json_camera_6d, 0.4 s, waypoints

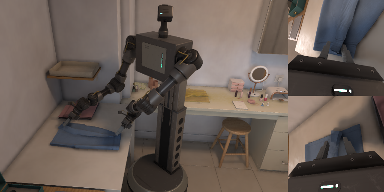R -594 212 1748, -67 74 6, 0 -7 100, 47. L -191 273 1658, -61 76 -21, -1 25 97, 36. Base. Camera 1062, 3 -89 -46
{"right": {"position": [-0.594, 0.212, 1.748], "rotation": [-0.745, -0.665, -0.043, 0.005, -0.070, 0.998], "gripper": 0.047}, "left": {"position": [-0.191, 0.273, 1.658], "rotation": [-0.791, -0.594, 0.147, -0.010, 0.253, 0.967], "gripper": 0.036}, "base": [0.000, 0.000, 0.000]}

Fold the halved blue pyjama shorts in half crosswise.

{"right": {"position": [-0.593, 0.205, 1.752], "rotation": [-0.744, -0.667, -0.043, 0.005, -0.070, 0.998], "gripper": 0.047}, "left": {"position": [-0.191, 0.266, 1.661], "rotation": [-0.791, -0.594, 0.146, -0.011, 0.254, 0.967], "gripper": 0.036}, "base": [0.000, 0.000, 0.000]}
